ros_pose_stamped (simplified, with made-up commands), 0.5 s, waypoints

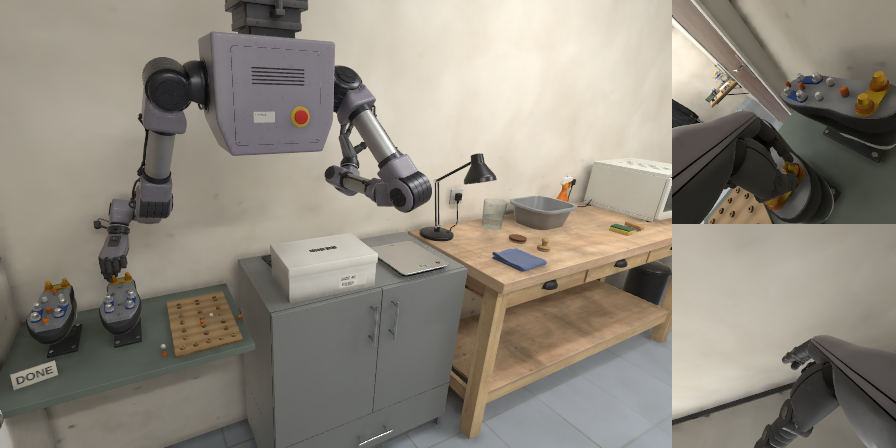R 237 -423 664, 2 -73 68, 82 40 41, 96, tips 15 -12 123, 26 105 124, 5 106 125, -16 106 122, -40 102 103. L 370 431 191, 0 0 -100, 94 -35 0, 4, tips 15 -32 124, 22 -59 126, 5 -43 74, -11 -40 66, -27 -37 59. Base. Camera -971 302 813, 83 -43 -34, -45 -89 3
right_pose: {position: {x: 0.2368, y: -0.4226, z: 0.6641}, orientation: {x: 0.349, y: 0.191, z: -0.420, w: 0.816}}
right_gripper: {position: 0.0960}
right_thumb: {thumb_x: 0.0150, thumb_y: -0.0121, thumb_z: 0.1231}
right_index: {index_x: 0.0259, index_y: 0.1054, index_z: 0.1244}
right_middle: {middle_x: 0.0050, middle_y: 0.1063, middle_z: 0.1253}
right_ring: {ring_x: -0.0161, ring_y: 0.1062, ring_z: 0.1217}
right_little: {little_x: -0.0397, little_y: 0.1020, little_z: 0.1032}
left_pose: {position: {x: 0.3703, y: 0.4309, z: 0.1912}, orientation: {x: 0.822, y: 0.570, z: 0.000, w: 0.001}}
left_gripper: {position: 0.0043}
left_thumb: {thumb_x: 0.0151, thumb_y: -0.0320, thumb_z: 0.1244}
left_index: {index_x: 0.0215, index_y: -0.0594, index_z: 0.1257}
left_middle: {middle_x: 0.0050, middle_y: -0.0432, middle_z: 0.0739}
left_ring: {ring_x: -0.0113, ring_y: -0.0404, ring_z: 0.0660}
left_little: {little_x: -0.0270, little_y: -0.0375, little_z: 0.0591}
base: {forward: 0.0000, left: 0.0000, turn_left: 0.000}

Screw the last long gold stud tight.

right_pose: {position: {x: 0.2366, y: -0.4229, z: 0.6643}, orientation: {x: 0.349, y: 0.191, z: -0.420, w: 0.816}}
right_thumb: {thumb_x: 0.0150, thumb_y: -0.0120, thumb_z: 0.1231}
left_pose: {position: {x: 0.3693, y: 0.4343, z: 0.1911}, orientation: {x: 0.995, y: 0.098, z: 0.001, w: 0.003}}
left_gripper: {position: 0.0000}
left_thumb: {thumb_x: 0.0160, thumb_y: -0.0477, thumb_z: 0.1198}
left_index: {index_x: 0.0205, index_y: -0.0454, index_z: 0.1195}
left_middle: {middle_x: 0.0050, middle_y: -0.0433, middle_z: 0.0681}
left_ring: {ring_x: -0.0114, ring_y: -0.0404, ring_z: 0.0611}
left_little: {little_x: -0.0271, little_y: -0.0375, little_z: 0.0544}
base: {forward: 0.0000, left: -0.0001, turn_left: 0.000}
